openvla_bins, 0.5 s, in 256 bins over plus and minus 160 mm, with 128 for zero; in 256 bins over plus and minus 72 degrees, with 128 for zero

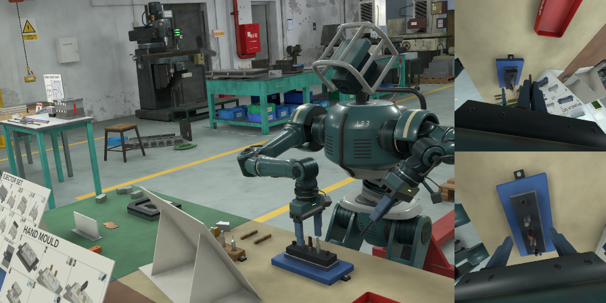R 243 253 1482, 10 97 23, -72 23 -65, 74. L 387 169 1299, -54 80 27, -66 -21 -72, 5. Base. Camera 703, -9 -97 -23

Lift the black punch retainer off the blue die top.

130 154 132 128 129 128 151 128 128 128 128 128 128 0 128 128 128
